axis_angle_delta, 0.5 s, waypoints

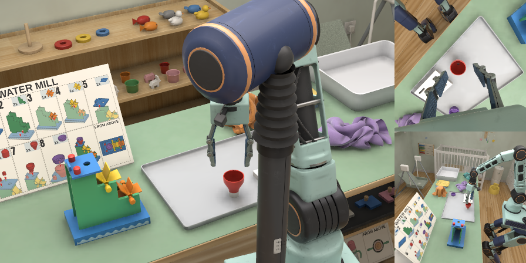R 439 32 131, 1 0 -100, 34 94 0, 75. Base. Camera -823 464 1070, 81 -22 -54, -29 -96 -3

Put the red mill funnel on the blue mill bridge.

position: -0.1 -1.1 -1.3; rotation: 0.00 0.00 1.00 0.5
